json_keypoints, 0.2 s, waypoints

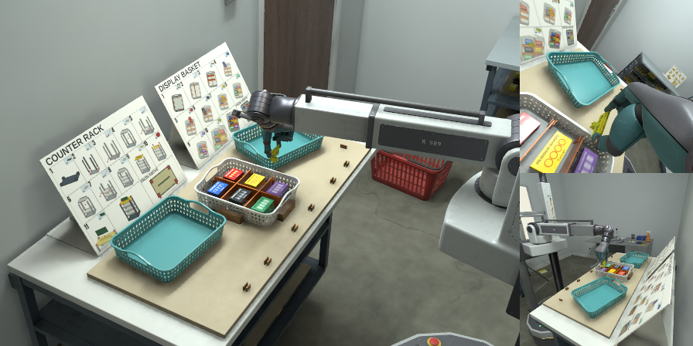R 695 132 152, 0 -2 -100, 20 -98 2, 23, tips 16 17 122, 15 77 123, 7 33 70, -8 29 64, -17 31 57. Base. Camera -297 1367 1139, 54 -63 -56, -76 -65 1
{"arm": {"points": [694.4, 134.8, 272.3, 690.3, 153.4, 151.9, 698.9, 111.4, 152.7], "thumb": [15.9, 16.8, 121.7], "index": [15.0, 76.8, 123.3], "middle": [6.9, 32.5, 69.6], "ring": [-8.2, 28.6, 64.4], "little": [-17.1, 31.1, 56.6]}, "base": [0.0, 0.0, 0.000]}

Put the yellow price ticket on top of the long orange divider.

{"arm": {"points": [699.3, 187.4, 270.2, 696.5, 199.5, 150.0, 702.2, 172.2, 150.3], "thumb": [17.2, 29.8, 119.6], "index": [16.1, 63.1, 122.1], "middle": [6.9, 32.7, 69.4], "ring": [-8.7, 29.0, 63.0], "little": [-16.5, 31.1, 57.4]}, "base": [0.0, -0.1, 0.000]}
